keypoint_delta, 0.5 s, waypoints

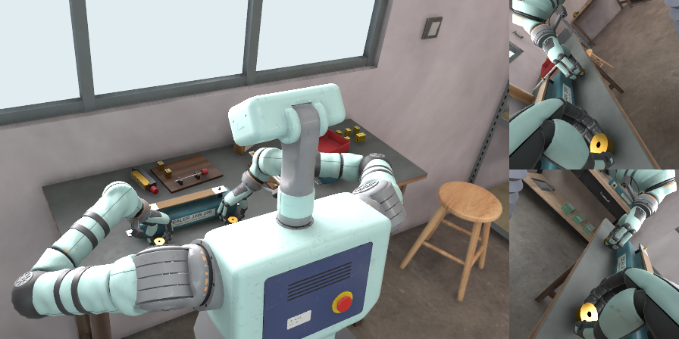R 22 918 1103, 0 100 0, -94 0 -35, 21, tips 13 22 105, 18 55 105, 3 56 105. L -168 918 993, 0 100 0, -76 0 -65, 21, tips 13 -22 104, 18 -56 105, 4 -55 105. Base. Camera 1787, 5 56 83, 100 -9 0

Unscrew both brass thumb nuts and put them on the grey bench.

R499501501487500495515500505t502514496i499491497m500495498 L500501501512501509489501490t501487496i499509497m500504498 B500500500
